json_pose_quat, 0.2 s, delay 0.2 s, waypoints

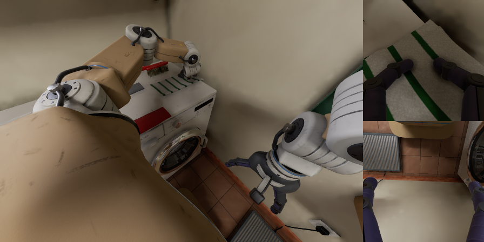R 283 14 46, 0 0 -100, 0 100 0, 126, tips 0 -74 146, 0 74 147. L 552 625 14, 43 66 -62, 83 -55 0, 27, tips 0 22 146, 0 -22 147. Camera 78 64 427, 39 51 -76, 79 -61 0
{"right": {"position": [0.283, 0.014, 0.046], "rotation": [0.001, 0.000, -1.000, 0.001], "gripper": 0.126, "thumb": [0.000, -0.074, 0.146], "index": [0.000, 0.074, 0.147]}, "left": {"position": [0.552, 0.625, 0.014], "rotation": [0.208, -0.793, -0.424, -0.386], "gripper": 0.027, "thumb": [0.000, 0.022, 0.146], "index": [0.000, -0.022, 0.147]}}

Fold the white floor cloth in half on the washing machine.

{"left": {"position": [0.533, 0.596, 0.011], "rotation": [0.206, -0.793, -0.423, -0.387], "gripper": 0.028, "thumb": [0.000, 0.023, 0.146]}}
